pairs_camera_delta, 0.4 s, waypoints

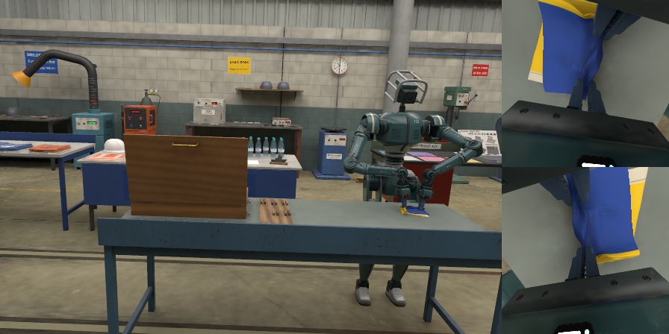R 917 239 2234, 11 99 12, -11 13 -98, 4. L 1005 246 2218, -19 97 14, 12 -12 99, 10. Base. Camera 663, 3 -98 -20

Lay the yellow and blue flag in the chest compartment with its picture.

R: position x=-1 y=-27 z=-10 rotation rx=-0.1 ry=-0.7 rz=+0.8 grip=+1 | L: position x=+2 y=-29 z=-11 rotation rx=+0.2 ry=-0.4 rz=-0.5 grip=-2
